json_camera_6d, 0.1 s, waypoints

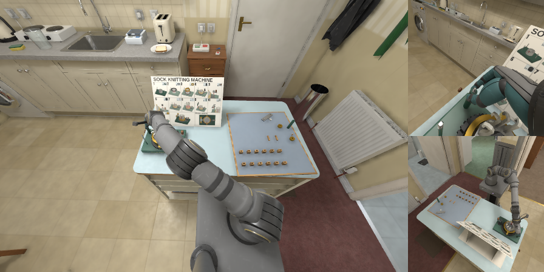R -326 -57 769, -44 57 69, -23 -82 53, 4, tips 13 27 104, 13 49 105, 5 38 53. Base. Camera 697, 0 -58 -81
{"arm": {"position": [-0.326, -0.057, 0.769], "rotation": [-0.868, -0.078, -0.491, -0.228, -0.815, 0.532], "gripper": 0.004, "thumb": [0.013, 0.027, 0.104], "index": [0.013, 0.049, 0.105], "middle": [0.005, 0.038, 0.053]}, "base": [0.000, 0.000, 0.000]}

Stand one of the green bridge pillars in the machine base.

{"arm": {"position": [-0.326, -0.051, 0.778], "rotation": [-0.868, -0.077, -0.491, -0.228, -0.816, 0.531], "gripper": 0.000, "thumb": [0.015, 0.042, 0.099], "index": [0.015, 0.035, 0.100], "middle": [0.005, 0.038, 0.053]}, "base": [0.000, 0.000, 0.000]}
